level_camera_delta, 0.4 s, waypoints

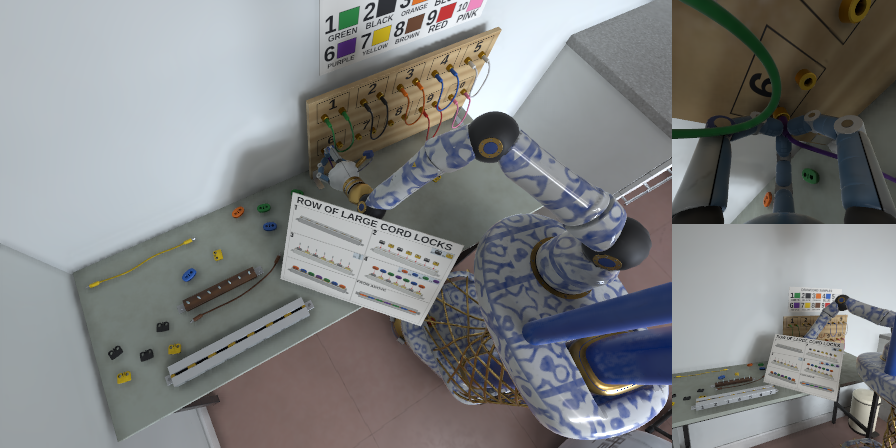R 9 876 613, -46 31 83, 16 95 -27, 6, tips 0 -10 132, 11 7 132, -9 5 131. Base. Camera 1016, 4 91 41, 100 -4 0

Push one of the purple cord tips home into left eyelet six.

R498503509500500500494t500515489i481488484m518490485 B500500500
